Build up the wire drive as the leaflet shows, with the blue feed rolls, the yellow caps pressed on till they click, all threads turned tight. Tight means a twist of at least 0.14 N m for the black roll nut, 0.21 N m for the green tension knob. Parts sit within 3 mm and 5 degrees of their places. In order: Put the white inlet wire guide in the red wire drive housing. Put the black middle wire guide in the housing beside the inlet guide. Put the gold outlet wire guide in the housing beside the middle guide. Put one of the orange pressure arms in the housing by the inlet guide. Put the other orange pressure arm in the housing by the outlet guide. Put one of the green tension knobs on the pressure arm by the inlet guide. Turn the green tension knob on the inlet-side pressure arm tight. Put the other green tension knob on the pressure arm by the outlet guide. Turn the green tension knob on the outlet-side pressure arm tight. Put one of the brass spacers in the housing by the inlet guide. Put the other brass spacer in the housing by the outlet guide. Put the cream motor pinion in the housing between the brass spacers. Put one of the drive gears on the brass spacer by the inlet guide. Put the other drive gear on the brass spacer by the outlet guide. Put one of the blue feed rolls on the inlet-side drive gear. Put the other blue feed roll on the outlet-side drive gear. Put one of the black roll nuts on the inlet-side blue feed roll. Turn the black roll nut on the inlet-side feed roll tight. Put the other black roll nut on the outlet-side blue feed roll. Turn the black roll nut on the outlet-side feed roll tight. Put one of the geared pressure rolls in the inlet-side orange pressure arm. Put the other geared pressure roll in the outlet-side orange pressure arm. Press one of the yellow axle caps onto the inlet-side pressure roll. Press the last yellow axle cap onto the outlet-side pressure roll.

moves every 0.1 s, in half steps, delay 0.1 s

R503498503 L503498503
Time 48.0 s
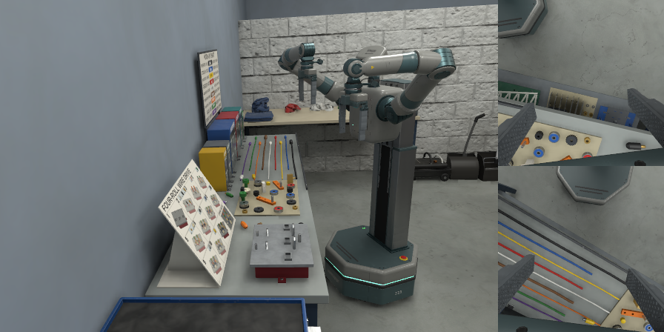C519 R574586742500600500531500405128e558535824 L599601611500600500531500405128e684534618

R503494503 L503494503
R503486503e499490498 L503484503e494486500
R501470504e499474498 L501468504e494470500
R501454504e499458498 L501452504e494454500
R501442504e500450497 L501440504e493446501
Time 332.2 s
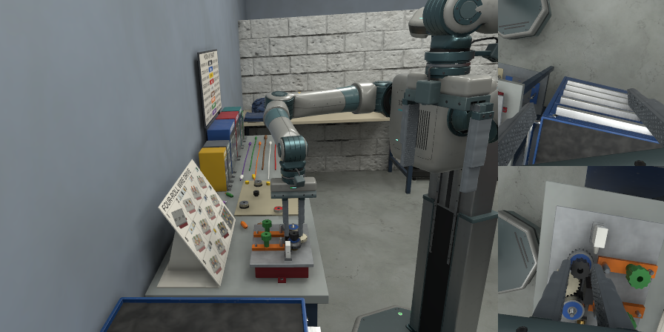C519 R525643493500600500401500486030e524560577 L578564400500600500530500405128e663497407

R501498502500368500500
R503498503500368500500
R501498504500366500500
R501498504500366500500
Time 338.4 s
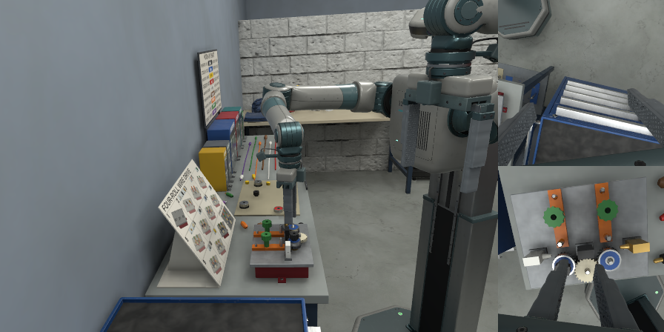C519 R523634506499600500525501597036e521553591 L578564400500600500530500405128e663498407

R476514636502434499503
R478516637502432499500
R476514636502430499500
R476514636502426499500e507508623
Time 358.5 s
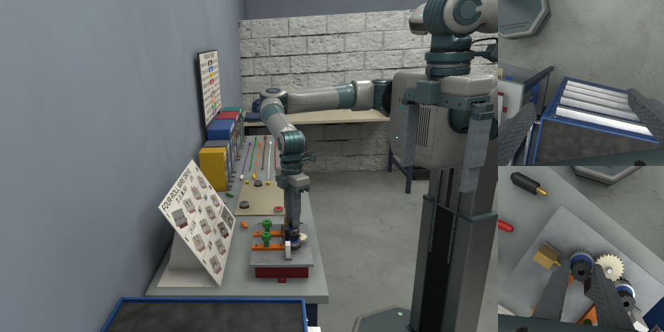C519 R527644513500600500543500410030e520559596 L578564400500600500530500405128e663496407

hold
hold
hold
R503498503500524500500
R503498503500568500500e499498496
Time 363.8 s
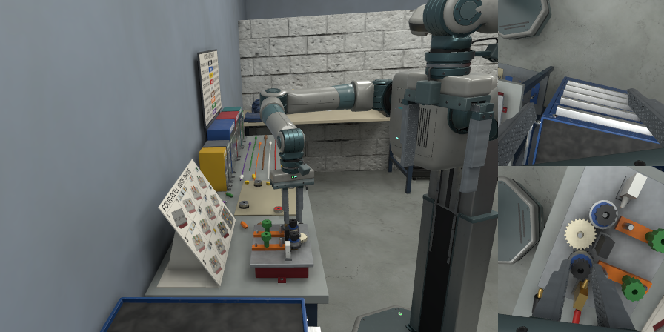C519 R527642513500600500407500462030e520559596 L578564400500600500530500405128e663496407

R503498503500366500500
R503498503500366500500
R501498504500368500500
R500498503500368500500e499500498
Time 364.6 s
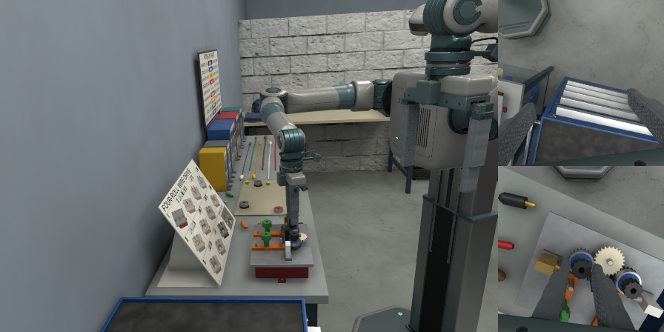C519 R527642513500600500538500407030e520559596 L578564400500600500530500405128e663496407

R503510503500452500500
R501510502
hold
hold
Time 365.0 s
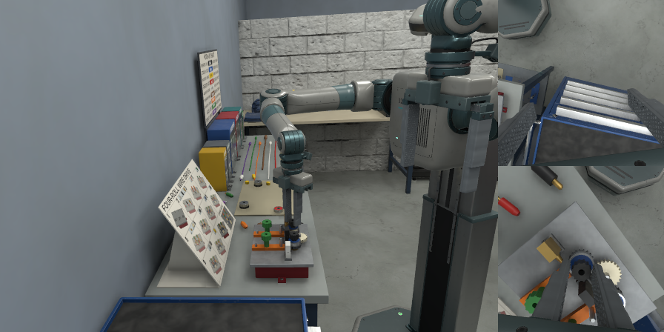C519 R527644513500600500564500423030e520560596 L578564400500600500530500405128e663496407

R503498503500500500470
hold
hold
hold
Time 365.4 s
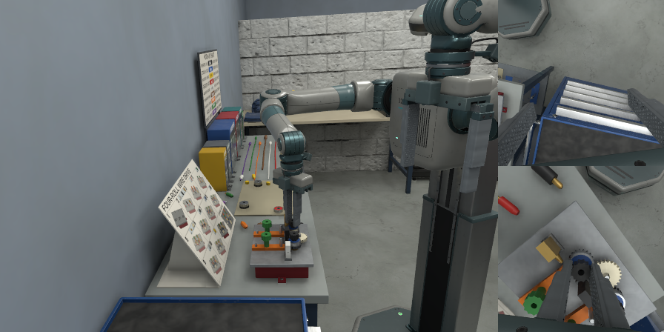C519 R527644513500600500564500423024e520560596 L578564400500600500530500405128e663496407

R501498504500508500500
R501498504500546500500e500498497
R501498504500590500500
R501498504500620500500
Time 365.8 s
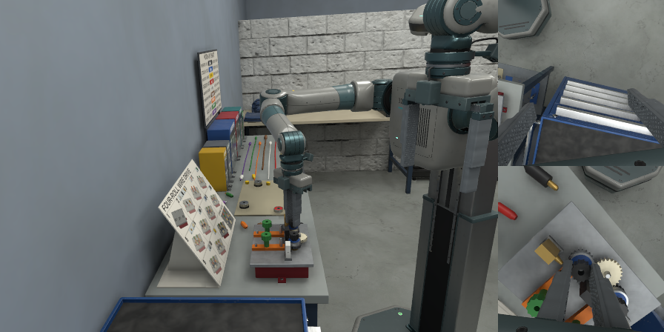C519 R527644513500600500545500411024e520560596 L578564400500600500530500405128e663496407

R503498503500632500500
R503498503500636500500e500502497
R503498503500638500500
R503498503498638501500
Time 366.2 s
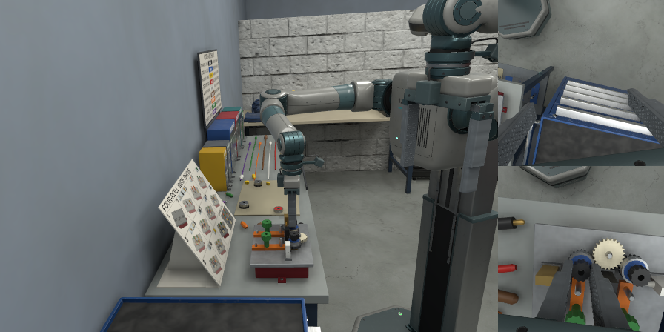C519 R527644513500600501468501405024e520560596 L578564400500600500530500405128e663496407

R501498502498638501500
R501498502498638501500
R501498502500638500500e500502497
R501498502500638500500
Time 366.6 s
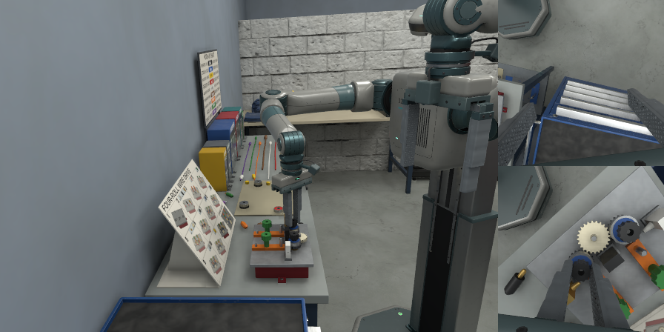C519 R527644513500600500409500458024e520561596 L578564400500600500530500405128e663496407

R501498502500638500500
R501498502500638500500
R500498500500638500500
R500498500500638500500
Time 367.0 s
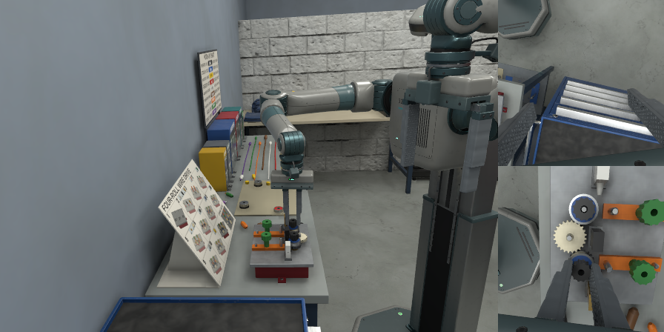C519 R527644513500600500407500537024e520562597 L578564400500600500530500405128e663496407

R498498501500638500500
R498498501500638500500e500502497
R498498501500638500500
R498498501498638501500
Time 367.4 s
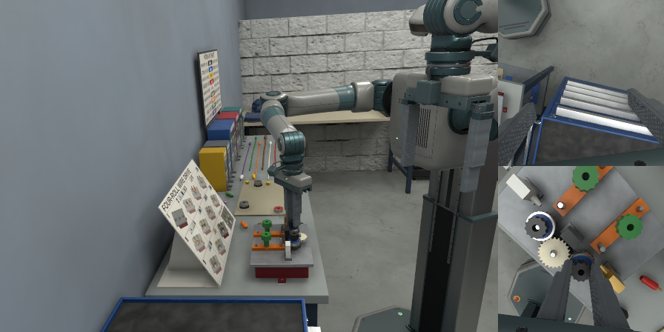C519 R527644513500600500463500593024e520562596 L578564400500600500530500405128e663496407

R498498501498638501500
R498498501498638501500
R497498503500630500500
R498498504500592500500
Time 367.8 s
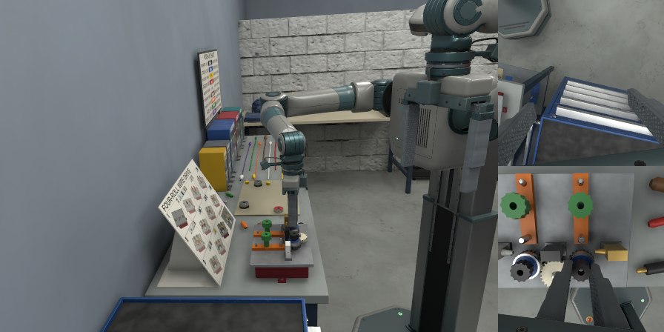C519 R527644513500600500541500591024e520563597 L578564400500600500530500405128e663496407

hold
R498498504498518501500
hold
hold
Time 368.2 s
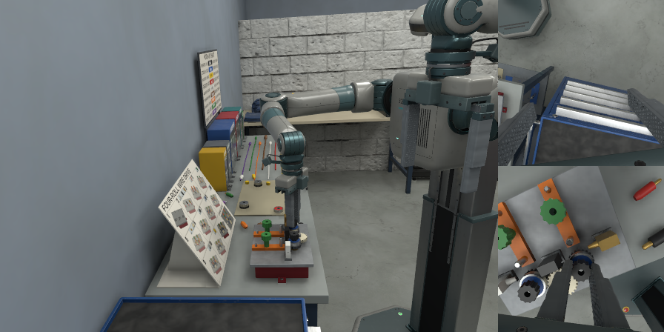C519 R527644513501600500560500580024e520564597 L578564400500600500530500405128e663496407

hold
R498498504501498502510
R498498504501498502506
hold
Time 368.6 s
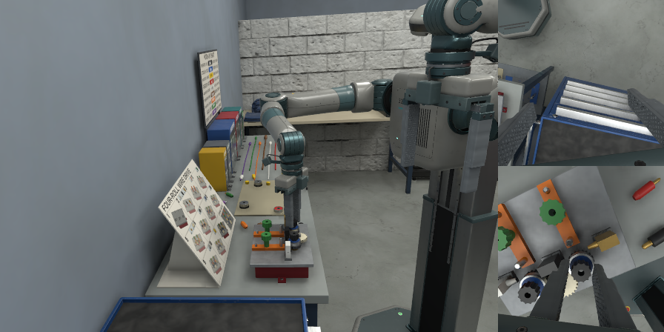C519 R527644513500600501560499580030e520564597 L578564400500600500530500405128e663496407

hold
R501494502
R501488502e500492497
R501486502498476501500e500488500
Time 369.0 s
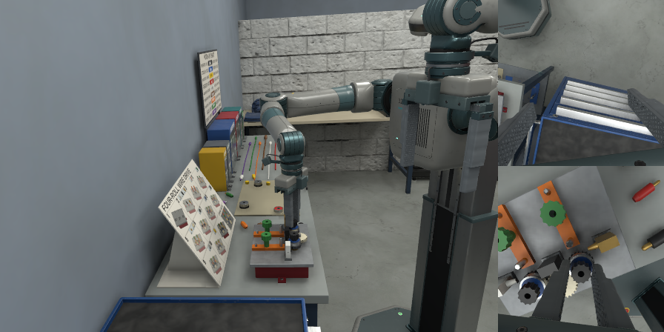C519 R527644513500600501560499580030e520563597 L578564400500600500530500405128e663496407

R503488503497434500500e499488498
R503494503499396498500
R503498503500376500500
R501496502500370500500
